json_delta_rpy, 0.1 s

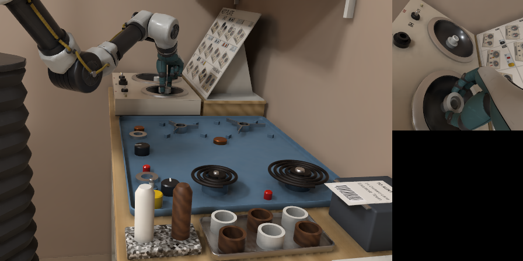R 616 -199 77, 1 0 -100, 94 33 1, 32, tips 17 22 124, 24 69 125, 7 69 125, -10 43 56, -22 42 51. Base. Camera -498 -858 369, 85 41 -32, 45 -89 6

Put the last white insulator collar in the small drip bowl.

{"arm": {"position": {"x": 0.1, "y": 0.0, "z": -4.5}, "grip": 0.18}}
